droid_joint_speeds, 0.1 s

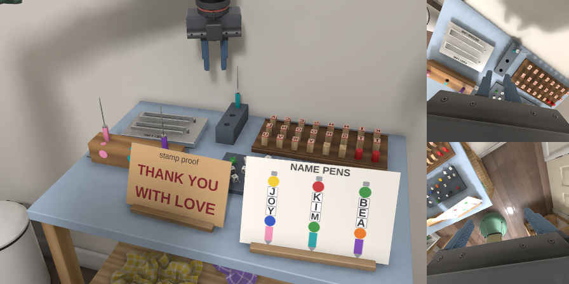R joints 121 50 -96 103 -67 102 -125, 718 -256 327, 0 0 -100, 0 -100 0, 110. L joints 117 40 -114 84 -77 83 -108, 912 293 185, 12 7 -99, 54 -84 0, 26. Torso joints 486. Camera 154 -184 553, 71 46 -54, 52 -85 -3

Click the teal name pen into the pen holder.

[0.00, 0.00, 0.00, 0.00, 0.00, 0.00, 0.00, 0.00, -0.16, -0.18, 0.11, -0.38, -0.10, -0.10, -0.78, 0.77, 0.000]
